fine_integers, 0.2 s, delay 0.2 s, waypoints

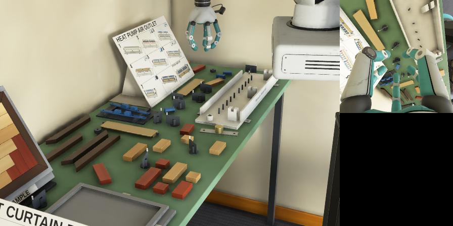R 410 -477 225, 0 0 -100, 11 99 0, 54, tips 0 -35 147, 33 -11 147, 21 28 147, -20 28 146, -33 -10 146. Base. Camera 191 1220 688, 19 -90 -40, -98 -19 -3
41048,-47733,22547,-1656,-31340,20,5384,0,-3533,14663,3317,-1078,14669,2072,2839,14665,-2029,2762,14617,-3328,-1034,14617,0,0,0

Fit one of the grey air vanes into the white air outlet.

41092,-47576,18578,-1647,-31328,25,5391,0,-3528,14667,3295,-1066,14593,2078,2803,14594,-2045,2809,14595,-3325,-1095,14593,0,0,0
